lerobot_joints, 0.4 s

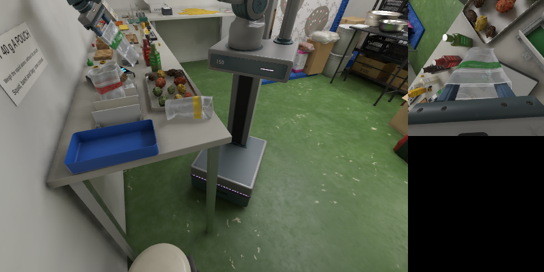R joints 38 65 -52 59 20 89 3, 287 -543 1029, -49 16 -86, 87 19 -46, 64. Torso joints 602. Base. Camera 938 211 1236, -68 -31 -66, -42 91 0
{"j1.pos": 37.8, "j2.pos": 65.3, "j3.pos": -51.7, "j4.pos": 59.2, "j5.pos": 20.0, "j6.pos": 89.0, "j7.pos": 3.3, "grip.pos": 58, "t1.pos": 602.4, "forward.pos": 0.0, "left.pos": 0.0, "turn_left.pos": 0.0}

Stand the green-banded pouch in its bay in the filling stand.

{"j1.pos": 34.7, "j2.pos": 61.2, "j3.pos": -54.4, "j4.pos": 64.5, "j5.pos": 28.7, "j6.pos": 87.6, "j7.pos": 16.7, "grip.pos": 61, "t1.pos": 601.2, "forward.pos": 0.0, "left.pos": 0.0, "turn_left.pos": 0.0}
